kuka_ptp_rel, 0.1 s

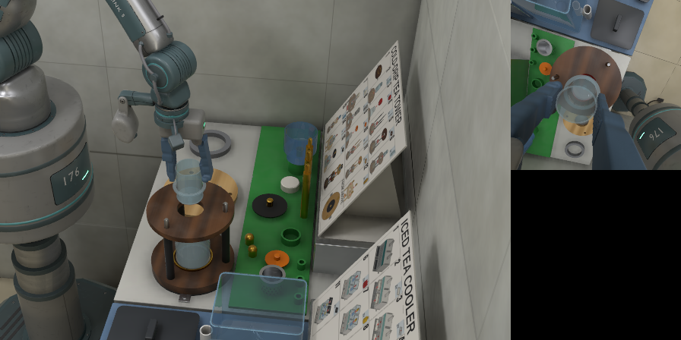R joints 8 21 120 0 39 -115, 472 -61 264, -1 1 -100, -96 -29 1, 54. Torso joints 238. Base. Camera 1069 -1076 1213, -30 72 -63, 92 40 2

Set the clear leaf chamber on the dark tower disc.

PTP_REL {A1 -0.20, A2 -0.28, A3 0.37, A4 -0.62, A5 -0.32, A6 0.39}
GRIP(48.4)
